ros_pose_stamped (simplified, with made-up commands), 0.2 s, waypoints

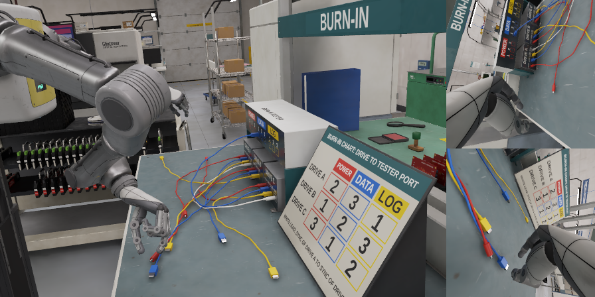R 378 -295 62, -12 -58 -81, 98 -21 0, 15, tips 15 29 134, 17 73 135, 7 47 80, -11 44 71. L 509 588 206, 34 46 -82, -80 59 0, 15, tips 15 -29 134, 17 -72 135, 7 -47 80, -11 -43 71. Base. Camera 458 -1121 523, 12 95 -28, 99 -15 -7
right_pose: {position: {x: 0.3776, y: -0.2949, z: 0.0618}, orientation: {x: 0.739, y: 0.598, z: -0.241, w: 0.198}}
right_gripper: {position: 0.0146}
right_thumb: {thumb_x: 0.0151, thumb_y: 0.0292, thumb_z: 0.1339}
right_index: {index_x: 0.0166, index_y: 0.0727, index_z: 0.1354}
right_middle: {middle_x: 0.0070, middle_y: 0.0473, middle_z: 0.0799}
right_ring: {ring_x: -0.0107, ring_y: 0.0435, ring_z: 0.0710}
left_pose: {position: {x: 0.5091, y: 0.5881, z: 0.2058}, orientation: {x: -0.430, y: 0.852, z: 0.133, w: 0.267}}
left_gripper: {position: 0.0147}
left_thumb: {thumb_x: 0.0150, thumb_y: -0.0288, thumb_z: 0.1344}
left_index: {index_x: 0.0165, index_y: -0.0723, index_z: 0.1353}
left_middle: {middle_x: 0.0067, middle_y: -0.0473, middle_z: 0.0800}
left_ring: {ring_x: -0.0111, ring_y: -0.0432, ring_z: 0.0713}
base: {forward: 0.0000, left: 0.0000, turn_left: 0.000}

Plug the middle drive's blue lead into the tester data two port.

right_pose: {position: {x: 0.3777, y: -0.2953, z: 0.0586}, orientation: {x: 0.741, y: 0.595, z: -0.242, w: 0.197}}
right_thumb: {thumb_x: 0.0154, thumb_y: 0.0291, thumb_z: 0.1339}
right_index: {index_x: 0.0165, index_y: 0.0724, index_z: 0.1353}
right_middle: {middle_x: 0.0069, middle_y: 0.0470, middle_z: 0.0798}
right_ring: {ring_x: -0.0107, ring_y: 0.0436, ring_z: 0.0707}
left_pose: {position: {x: 0.5090, y: 0.5881, z: 0.2060}, orientation: {x: -0.430, y: 0.852, z: 0.134, w: 0.267}}
left_gripper: {position: 0.0150}
left_thumb: {thumb_x: 0.0154, thumb_y: -0.0287, thumb_z: 0.1345}
left_index: {index_x: 0.0163, index_y: -0.0730, index_z: 0.1353}
left_middle: {middle_x: 0.0066, middle_y: -0.0472, middle_z: 0.0799}
left_ring: {ring_x: -0.0111, ring_y: -0.0433, ring_z: 0.0705}
base: {forward: 0.0001, left: 0.0000, turn_left: 0.000}
